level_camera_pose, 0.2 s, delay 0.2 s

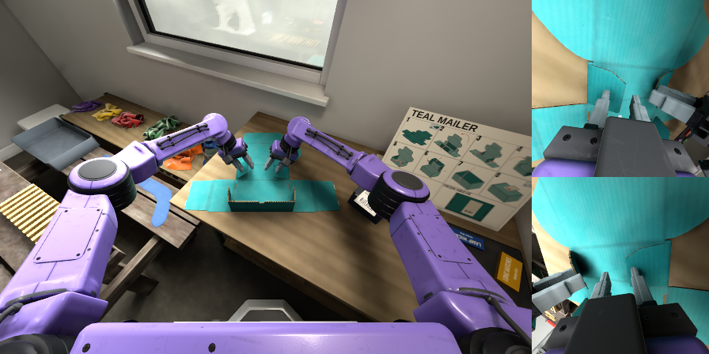R 26 595 512, -42 91 0, 91 42 0, 38. L -79 585 511, 42 91 -1, 91 -42 0, 38. Base. Head 0 52. Camera 635, 0 79 62, 100 0 0
R506649378458591500591542500038 L480646378542591499591458500038 B500500500 E500500

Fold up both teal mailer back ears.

R506650378458591500591542500038 L483651378542591499591458500038
